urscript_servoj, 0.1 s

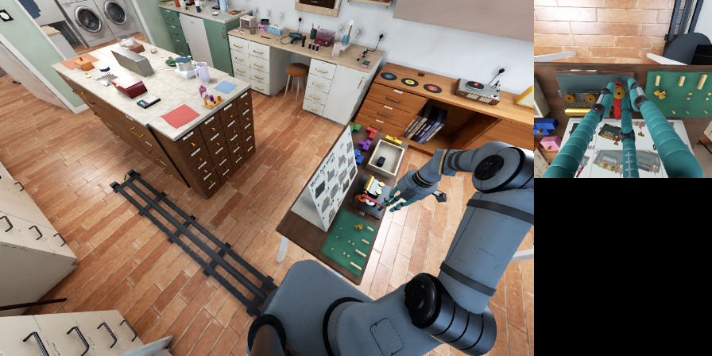R joints 35 -42 45 93 -12 48 -139, 595 -38 105, 0 0 -100, -72 -69 0, 30. Torso joints 858. Base. Camera 0 210 821, 47 32 -82, 57 -82 0
servoj([0.6110, -0.7368, 0.7924, 1.6298, -0.2137, 0.8356, -2.4302])
rq_move(196)
set_torso([0.858])
set_base([0.000, 0.000, 0.0000])

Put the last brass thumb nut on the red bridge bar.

servoj([0.6038, -0.7219, 0.8067, 1.6005, -0.2189, 0.8545, -2.4784])
rq_move(203)
set_base([0.000, 0.000, 0.0003])
